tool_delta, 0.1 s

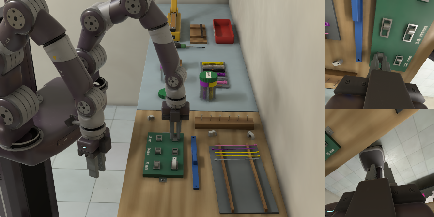R -192 803 1067, 1 100 0, -42 0 -91, 24. L 41 885 1382, 0 100 -1, -100 0 5, 11. Base. Camera 920, 0 49 87, 100 0 0

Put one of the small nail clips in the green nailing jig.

R500500500 L500500501500500500512 B500500500
